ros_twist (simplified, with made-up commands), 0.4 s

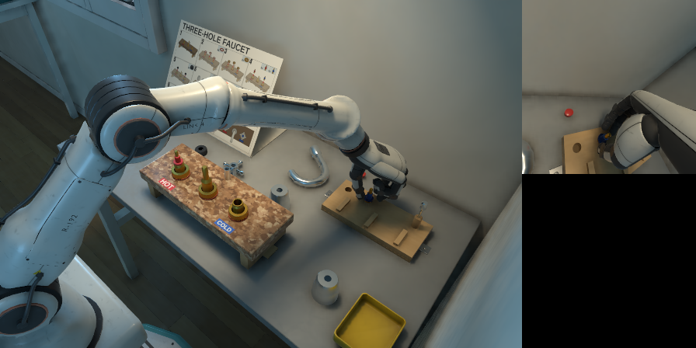R 772 -289 56, 0 0 -100, 73 -68 0, 27, tips 21 43 177, 34 90 178, 9 90 178, -14 57 94, -30 55 85. Base. Camera 86 -519 777, 54 47 -70, 66 -76 -1

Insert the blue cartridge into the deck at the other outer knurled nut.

twist: {linear: {x: 0.000, y: 0.000, z: 0.000}, angular: {x: 0.00, y: 0.00, z: 0.00}}
gripper: {position: 0.014}
thumb: {thumb_x: -0.001, thumb_y: 0.019, thumb_z: 0.000}
index: {index_x: 0.000, index_y: -0.015, index_z: 0.000}
middle: {middle_x: 0.000, middle_y: -0.015, middle_z: 0.000}
ring: {ring_x: 0.000, ring_y: 0.000, ring_z: 0.000}
little: {little_x: 0.000, little_y: 0.000, little_z: 0.000}
cmd_vel: {linear: {x: 0.000, y: 0.000}, angular: {z: 0.000}}
